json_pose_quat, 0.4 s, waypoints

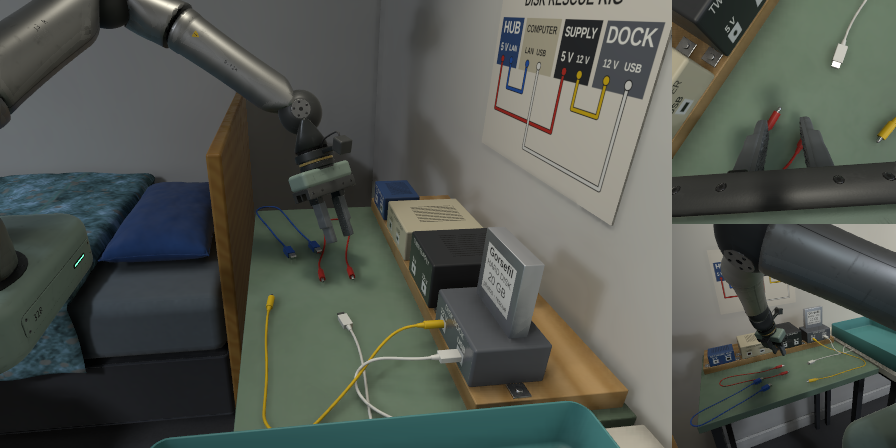R 563 171 92, 27 -35 -90, -79 -61 0, 32. Base. Camera 464 -546 455, 12 90 -43, 99 -13 1
{"arm": {"position": [0.563, 0.171, 0.092], "rotation": [0.102, 0.873, -0.431, 0.204], "gripper": 0.032}, "base": [0.000, 0.000, 0.000]}

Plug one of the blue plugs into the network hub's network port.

{"arm": {"position": [0.525, 0.296, 0.057], "rotation": [0.135, 0.794, -0.560, 0.192]}}
